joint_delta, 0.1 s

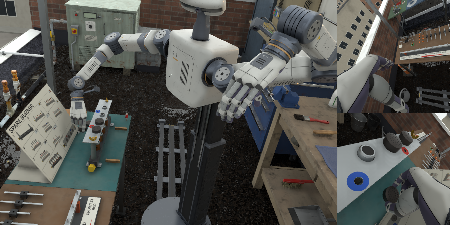R joints 52 66 -82 90 114 -44 -74, 466 -315 939, 1 -1 -100, 24 97 -1, 22, tips 15 21 124, 16 72 125, 6 43 67, -10 40 59, -21 40 54. L joints 39 125 -13 94 125 -79 -5, 348 534 1495, 0 0 -100, -100 0 0, 96, tips 15 12 123, 21 -106 124, 4 -106 125, -13 -107 122, -28 -104 102. Torso joints 879. Base. Camera 851 939 1832, -51 -69 -52, -84 54 10

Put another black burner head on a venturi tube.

R533543506555495471538485t501516497i502483496m500500498r500501499l500501499 L501500499500500500500500 B500500500
